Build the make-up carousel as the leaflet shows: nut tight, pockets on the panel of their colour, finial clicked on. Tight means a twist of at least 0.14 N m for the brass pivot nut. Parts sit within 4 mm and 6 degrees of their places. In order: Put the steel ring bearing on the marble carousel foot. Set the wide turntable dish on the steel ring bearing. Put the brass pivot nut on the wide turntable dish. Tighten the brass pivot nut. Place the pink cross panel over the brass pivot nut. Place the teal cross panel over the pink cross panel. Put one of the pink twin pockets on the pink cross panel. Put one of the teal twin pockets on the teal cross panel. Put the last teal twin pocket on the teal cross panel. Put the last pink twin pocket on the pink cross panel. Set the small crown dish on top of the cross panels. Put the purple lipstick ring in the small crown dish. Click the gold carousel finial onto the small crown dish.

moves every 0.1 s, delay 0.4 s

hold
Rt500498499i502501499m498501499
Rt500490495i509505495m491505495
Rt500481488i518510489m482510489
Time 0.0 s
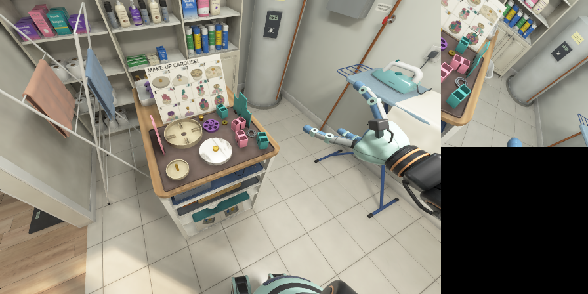C550 R573574334465514593592484537142t500418647i571541647m429541647e543507237

Rt500476483i522513484m478513484
Rt500480484i517510485m483510485
Rt500490490
Rt500497496i504503495m496503495
hold
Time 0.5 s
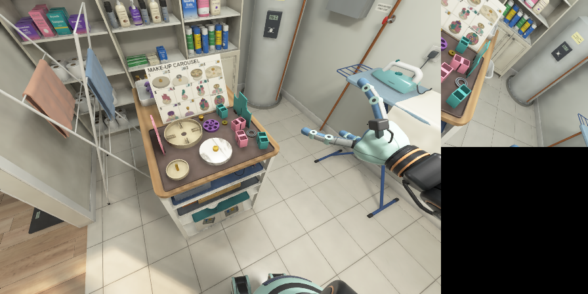C550 R573574334465514593592484537142t500401636i586549638m414549638e543507237

hold
B504500504
B515499515
B529498529
B541498542
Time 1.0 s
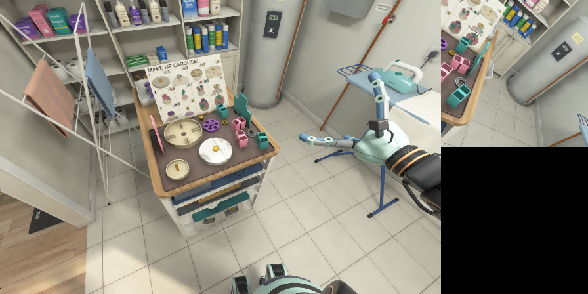C550 R573574334465514593592484537142t500392627i593554630m407554630e543507237

B551498552
B557498558
B559498560
B557499559
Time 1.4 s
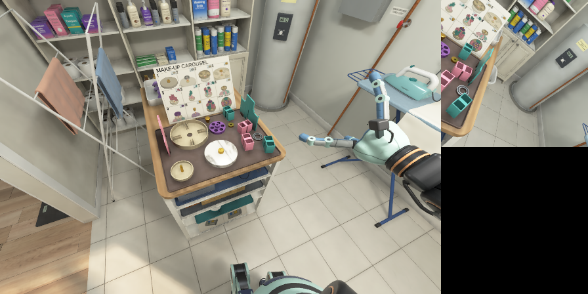C550 R573574334465514593592484537142t500392627i594555630m406555630e543507237

B552499554
B543498545
B531498532
B516499517
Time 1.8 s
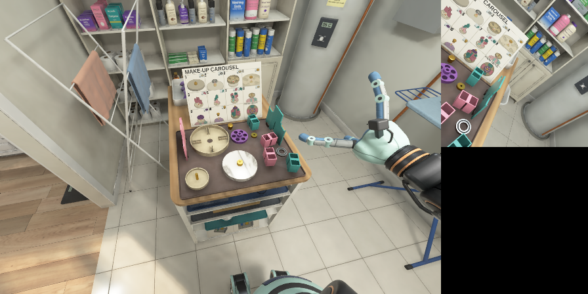C550 R573574334465514593592484537142t500392627i594555630m406555630e543507237

hold
hold
hold
hold
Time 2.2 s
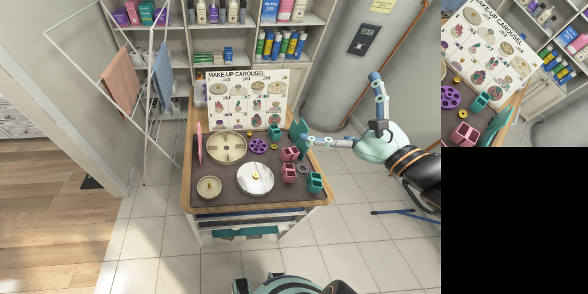C550 R573574334465515593592484537142t500392627i594555630m406555630e543507236

hold
hold
hold
R491507500495496498500t500505504i495497503m505497503
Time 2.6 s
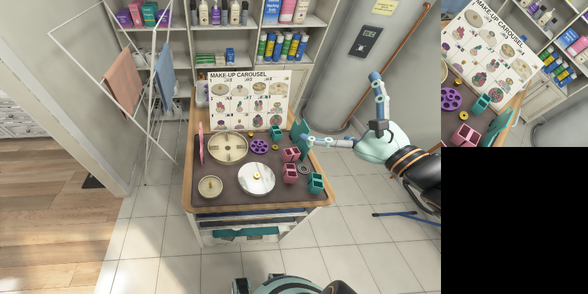C550 R573574334465514593592484537142t500392627i594555630m406555630e543507237

R482516500489491497500t500512510i489493508m511493508
R477523498484488494500t500512510i489493508m511493508
R476528495480486491500t500512509i490494508m510494508
R480530492478486488500t500511508i489494508m511494508
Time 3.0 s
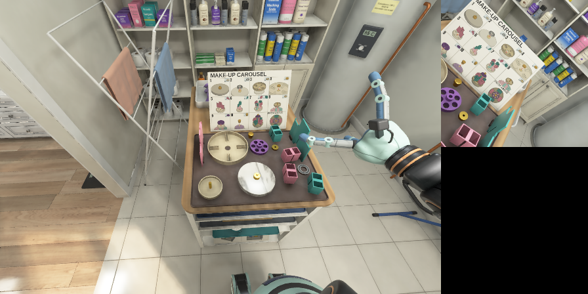C550 R572575334463517591590484539142t500392628i593554631m407554631e543507237

R486532491478487485500t500510507i490494507m510494507
R494531492479488482500t500510506i490494506m510494506
R503529493481490480500t500509504i491495504m509495504
R510527497483491478500t500508503i492495503m508495503
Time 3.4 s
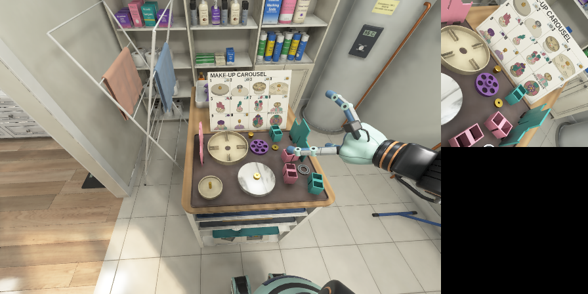C550 R561588331451546574579487560142t500407640i580546640m420546640e544507235

R515524501486492478500t500506501i487492501m512493501
R519521507489493477500t500505500i489493500m511493500
R522519513491493476500t500506500i490494500m510494500
R521515520494492477500t500510500i490495500m510494500
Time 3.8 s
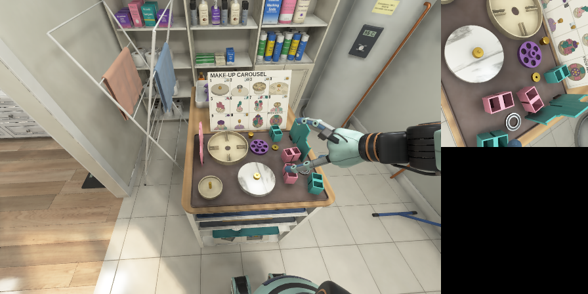C550 R562602328460578549563485576142t500419646i569540646m431540646e547507236

R519513526497492477500t500510500i489494500m511494500
R515510528500492480500t500509500i490494500m510494500
R509507527502492484500t500509500i490494500m510494500
R505504524503494488500t500509500i490494500m510494500
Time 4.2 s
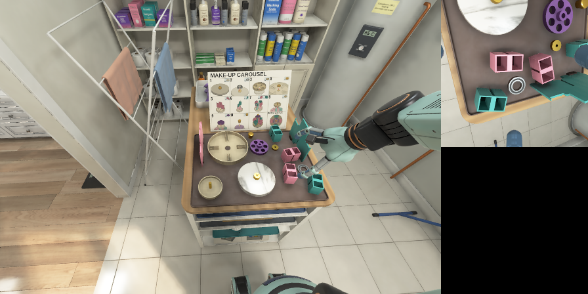C550 R572611333485593534546476585119t500427647i556532647m444532647e552507243

R502503520503495491500t500509500i490494500m510494500
R501502511501497495500t500509500i490494500m510494500
R500501503500499498500t500510500i490494500m511494500
Rt500510500i489494500m511494500
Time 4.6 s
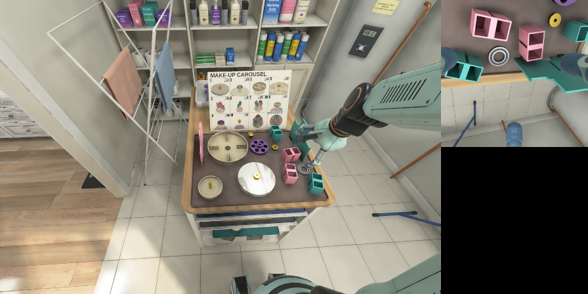C550 R577614345504593535529465589092t500439647i544525647m456525647e554508252

Rt500511500i489494500m511494500
Rt500512500i495497500m505498500
Rt500512500i496498500m505498500
R501500499t500512500i498499500
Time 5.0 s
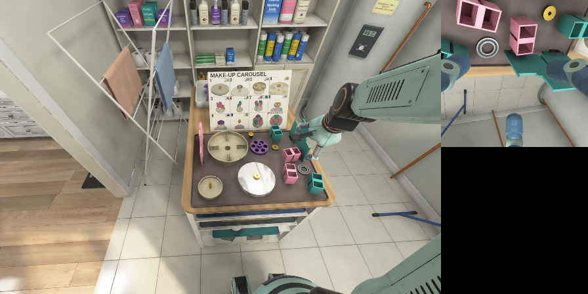C550 R577615348508593536524463590066t500451647i532518647m468518647e554509254

Rt500503500
Rt500507498i488493496m511493496
Rt500505500i499500500m500499500
Rt500509497i490494496m509494496
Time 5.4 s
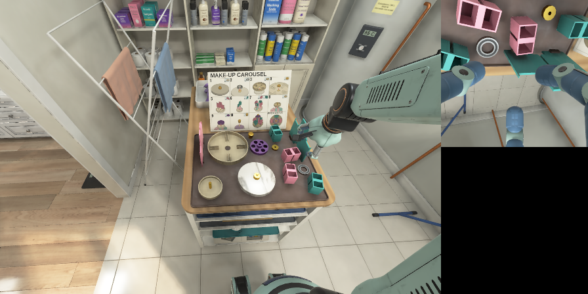C550 R578615348508593536524463590046t500465647i526515647m475515647e554509254

Rt500502501i505503502m495503502
R503504501t500497501i506504501m494504501
R508512502
R512522504496499501500t500493501i509505501m491505501
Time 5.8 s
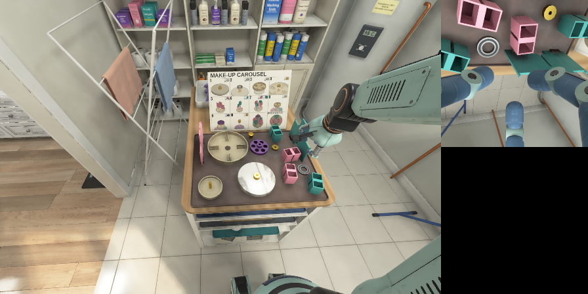C550 R578615347508593536524463590033t500472646i520512645m480512645e554509254

R516531507492499501500t500495500
R517535508488498502500t500493500i507504500m493504500
R515532507486497503500
R514530506485497503500t500494500i506503500m494503500
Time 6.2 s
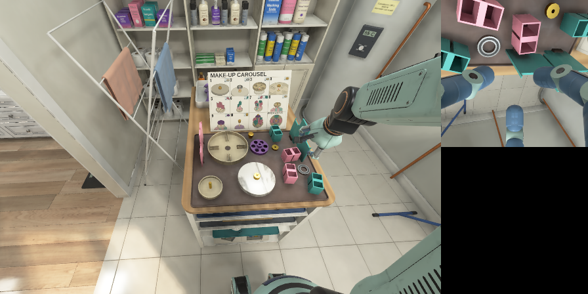C550 R580618348508593536524464590043t500470647i525515646m475515646e555509256

R515532506484498502500m496502500
R515534507487498502500
R514536506491498502500
R510531504495499501500
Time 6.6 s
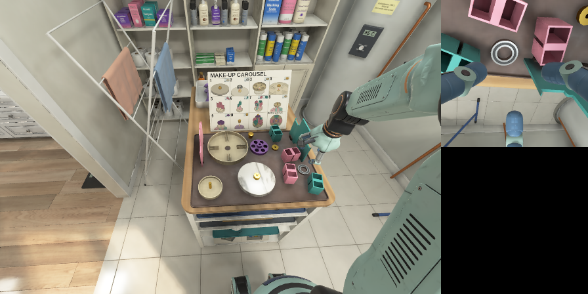C550 R587634351502599514521486597060t500462647i533519647m467519647e563518278

R504524501
R501516500
hold
R500501500
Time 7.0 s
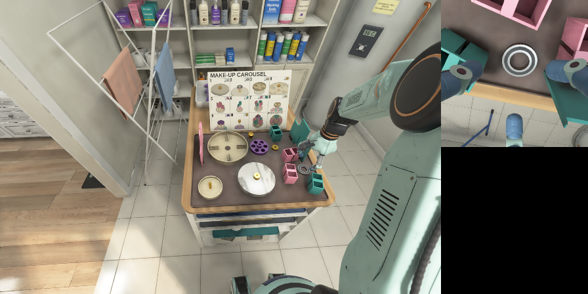C550 R593649353499600499519501598065t500459647i535520647m465520647e569529292

hold
hold
R499510500
R499520501
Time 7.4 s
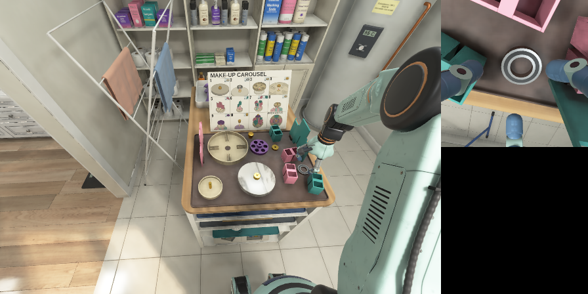C550 R593653353500600499519501598065t500459647i535520647m465520647e570531294

R500525501
R500526500
R500521500
R500514500
R500509500
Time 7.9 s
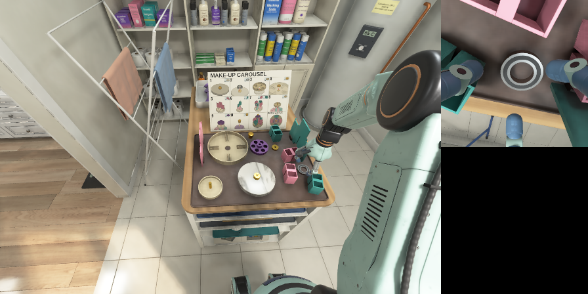C550 R593659353500600499519501598065t500459647i535520647m465520647e571535298

R500507500
hold
R500506500
Rt500499500i500501501m500501501
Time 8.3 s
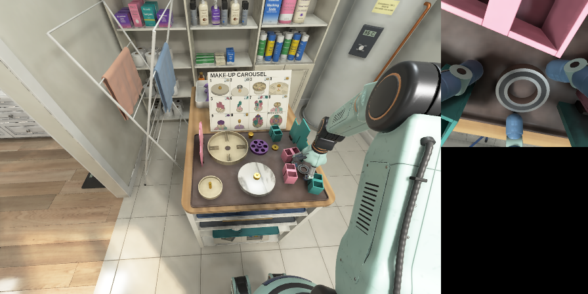C550 R593667353500600499519501598065t500459647i535520646m465520646e573538301

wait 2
R500503500
R500501500t500505501i495498501m505498501
R500500500t500512500i490495500m510495500
Rt500512500i489494500m511494500
Rt500513500i488494500m512494500
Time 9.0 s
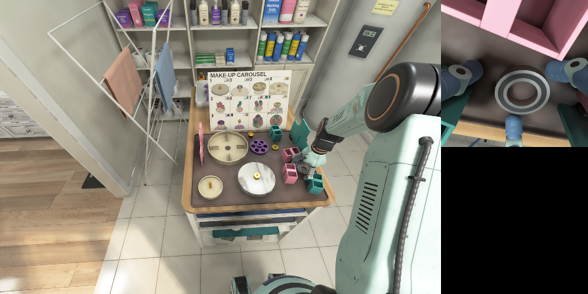C550 R593667353500600500519500598065t500459646i535520646m465520646e573538301

Rt500501500i497499499m503499499
Rt500501498i493497497m507497497
Rt500502497i489495495m511495495
hold
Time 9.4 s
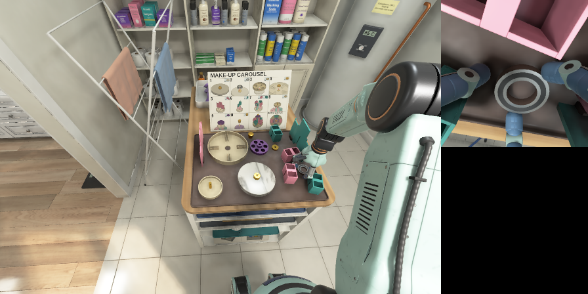C550 R593667353500600500519500598051t500470647i531517647m469517647e572538301

hold
hold
hold
hold
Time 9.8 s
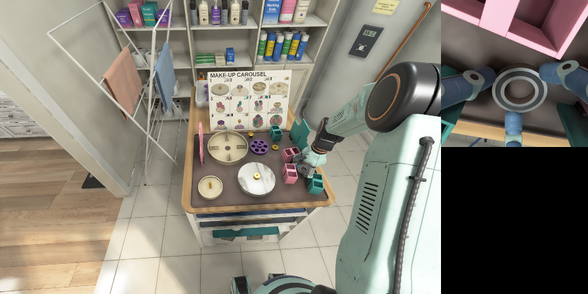C550 R593667353500600499519501598046t500473645i529516646m471515646e572538301

R500497500
R500492500
R500484500
R499476499
R497467499
R491461497502500499500
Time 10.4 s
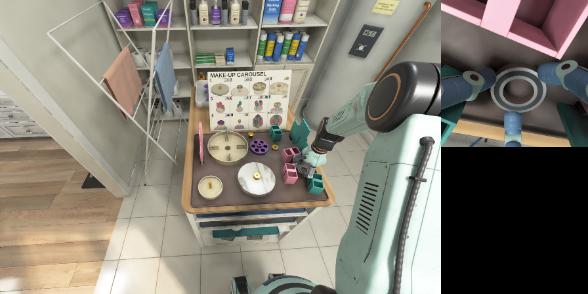C550 R593665353500600499519501598046t500472645i529515646m471515646e572537300

R475469494507498499500
R459481491511495499500
R452491489510491498500
R450496489507489498500
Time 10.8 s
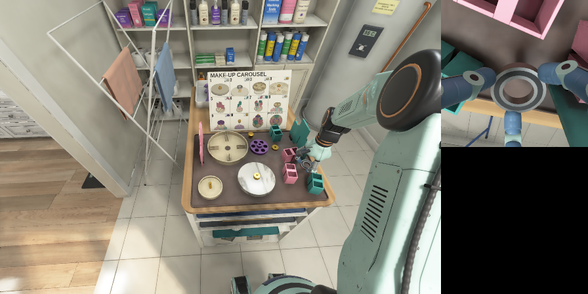C550 R591652352501600501519499598046t500472645i529515646m471515646e569529292

R449499489503487498500
R450502490499486498500
R450504490494487500500m510497497
R452505491490490502500
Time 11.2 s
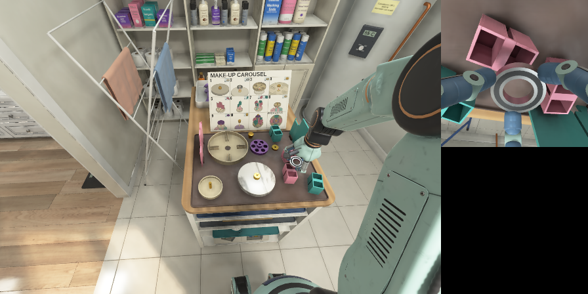C550 R571646348502599515507485599046t500472645i529515646m471515646e559520281

R456507492490493502500
R462509493491496502500
R475513496
R488515499498499501500
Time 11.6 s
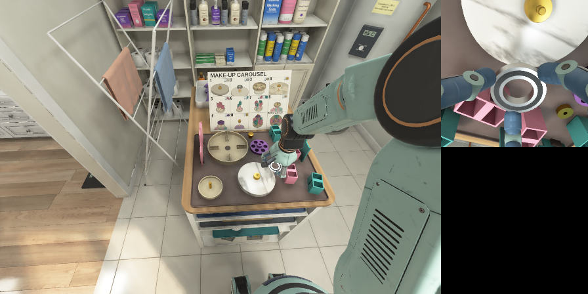C550 R550647343501600509488492599046t500472645i529515646m471515646e551519281

R496510499
hold
hold
hold
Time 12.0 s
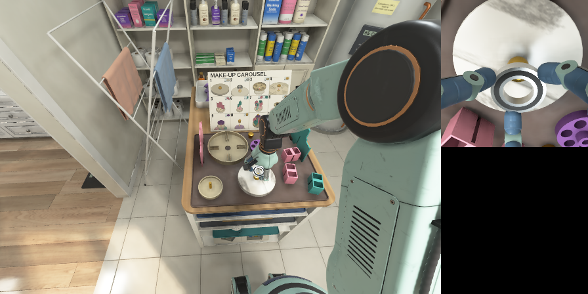C550 R538653341500600500484500599046t500472645i529515646m471515646e547523286

R502504501499500501500i490497497
R504509502
R503512502
R501511500
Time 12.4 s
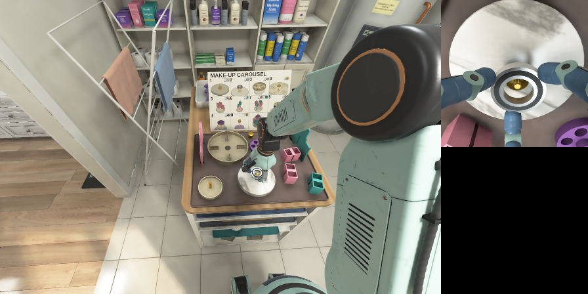C550 R538654341500600500484500599046t500472645i529515646m471515646e546523287

R500510500
R500509500
R500507500
R500505500
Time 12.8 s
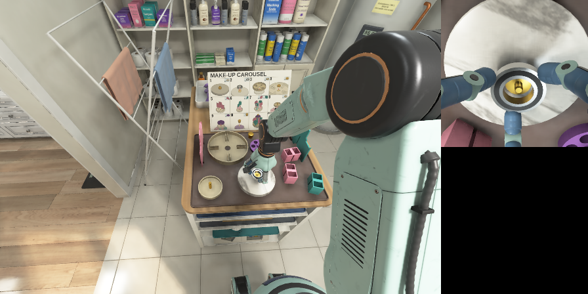C550 R539658341499600499484501599046t500472645i529515646m471515646e547526290

R500503500
hold
Rm510498498
hold
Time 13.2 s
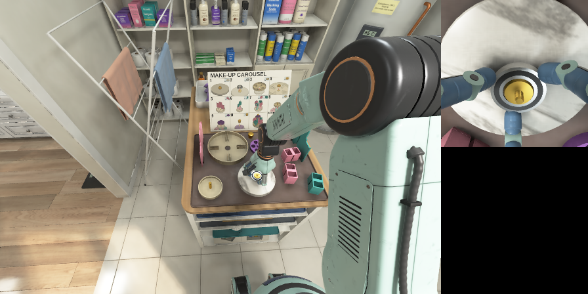C550 R539661341499600499484501599046t500472645i529515646m471515646e546527292

Rt500503499i492498498m507499498
Rt500501500i497499500m503499500
Rt500499500i501501500m499500500
R500501500t500497500i503502500m497502500
Rt500495500i504503500m495503500
Rt500490501i506505500m493505501
Ri506505500m493506501
